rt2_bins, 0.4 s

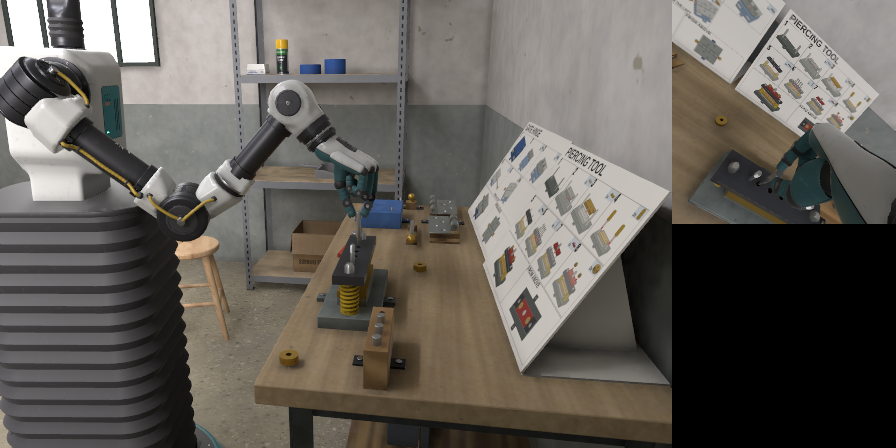R 596 -204 164, 4 -1 -100, 99 -16 4, 1, tips 15 35 125, 16 59 126, 7 44 67, -10 42 59, -21 40 54. Base. Camera 572 -1125 411, -2 96 -28, 100 2 -1

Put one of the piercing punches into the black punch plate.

0 128 128 125 128 128 128 254 128 128 128 128 128 128 128 128 128 128 128 128 128 128 128 128 128 128
